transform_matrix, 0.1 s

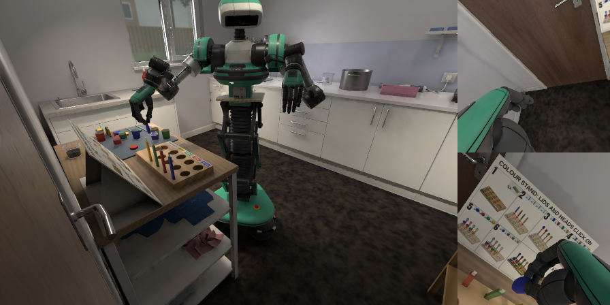R 584 -276 1093, -1 -1 -100, 84 -54 0, 0, tips 16 40 124, 23 55 125, 8 53 126, -10 42 56, -22 42 51. L 420 267 1128, 0 0 -100, -100 0 0, 96, tips 15 12 123, 21 -106 124, 4 -106 125, -13 -107 122, -28 -104 102. Base. Camera 1271 239 1347, -86 -22 -46, -23 97 -3
right matrix: 0.544 0.839 -0.005 0.584 0.839 -0.544 -0.010 -0.276 -0.011 0.001 -1.000 1.093; gripper: 0.000; thumb: 0.016 0.040 0.124; index: 0.023 0.055 0.125; middle: 0.008 0.053 0.126; ring: -0.010 0.042 0.056; little: -0.022 0.042 0.051
left matrix: 0.000 -1.000 -0.001 0.420 -1.000 0.000 -0.002 0.267 0.002 0.001 -1.000 1.128; gripper: 0.096; thumb: 0.015 0.012 0.123; index: 0.021 -0.106 0.124; middle: 0.004 -0.106 0.125; ring: -0.013 -0.107 0.122; little: -0.028 -0.104 0.102
base: 0.000 0.000 0.000

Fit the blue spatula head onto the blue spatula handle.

right matrix: 0.552 0.834 0.003 0.614 0.834 -0.552 -0.009 -0.226 -0.006 0.007 -1.000 1.095; thumb: 0.016 0.055 0.118; index: 0.023 0.048 0.122; middle: 0.006 0.044 0.121; ring: -0.011 0.042 0.057; little: -0.021 0.042 0.051
left matrix: 0.000 -1.000 -0.001 0.420 -1.000 0.000 -0.004 0.267 0.004 0.001 -1.000 1.128
